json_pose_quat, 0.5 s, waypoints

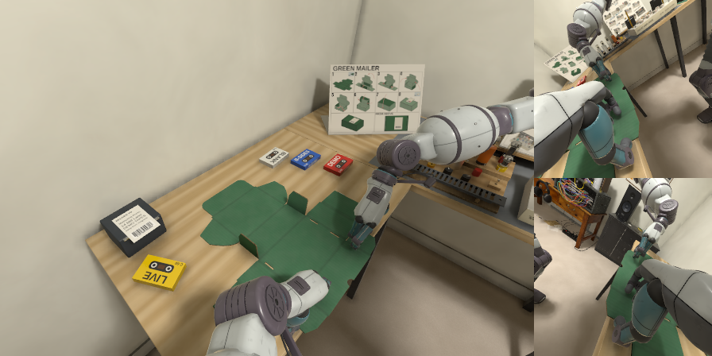R 500 -133 10, 1 10 -99, 2 99 10, 35, tips 23 19 140, 23 96 141, 8 54 93. L 504 139 10, 0 -11 -99, 3 99 -11, 35, tips 23 -20 139, 23 -96 142, 8 -54 93. Base. Camera 398 390 615, 51 -58 -64, -75 -66 0
{"right": {"position": [0.500, -0.133, 0.010], "rotation": [0.002, 0.011, 0.999, 0.051], "gripper": 0.035, "thumb": [0.023, 0.019, 0.140], "index": [0.023, 0.096, 0.141], "middle": [0.008, 0.054, 0.093]}, "left": {"position": [0.504, 0.139, 0.010], "rotation": [0.003, 0.016, 0.998, -0.053], "gripper": 0.035, "thumb": [0.023, -0.020, 0.139], "index": [0.023, -0.096, 0.142], "middle": [0.008, -0.054, 0.093]}, "base": [0.000, 0.000, 0.000]}

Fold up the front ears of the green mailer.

{"right": {"position": [0.500, -0.123, 0.012], "rotation": [-0.001, 0.012, 0.999, -0.038], "gripper": 0.024}, "left": {"position": [0.503, 0.130, 0.013], "rotation": [0.001, 0.015, 0.999, 0.038], "gripper": 0.024, "thumb": [0.024, -0.021, 0.140], "index": [0.023, -0.097, 0.141]}}
